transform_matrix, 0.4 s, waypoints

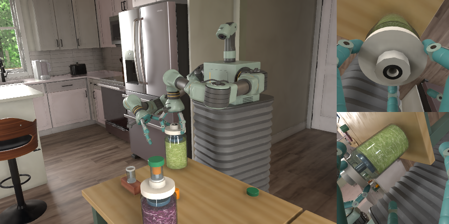R 465 -65 137, -22 78 -59, -75 -52 -41, 142, tips 0 -82 147, 71 41 147, -71 41 147. L 422 81 191, 0 0 -100, 91 -42 0, 93, tips 0 55 146, 48 -28 146, -45 -27 146. Base. Camera 994 1159 597, -43 -86 -26, -89 46 -5
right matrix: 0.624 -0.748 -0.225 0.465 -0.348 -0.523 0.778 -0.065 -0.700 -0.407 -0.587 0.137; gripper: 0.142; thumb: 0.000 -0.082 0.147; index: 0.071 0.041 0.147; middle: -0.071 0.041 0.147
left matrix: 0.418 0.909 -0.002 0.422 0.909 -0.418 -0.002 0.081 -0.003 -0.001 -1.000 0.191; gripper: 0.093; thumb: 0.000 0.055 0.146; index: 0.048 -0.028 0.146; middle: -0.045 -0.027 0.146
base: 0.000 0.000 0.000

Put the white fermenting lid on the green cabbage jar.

right matrix: 0.624 -0.749 -0.225 0.465 -0.349 -0.524 0.777 -0.065 -0.699 -0.406 -0.588 0.137
left matrix: 0.981 0.195 -0.004 0.421 0.195 -0.981 0.000 0.083 -0.004 -0.001 -1.000 0.189; gripper: 0.079; thumb: 0.000 0.020 0.140; index: 0.003 -0.002 0.131; middle: -0.001 -0.003 0.129
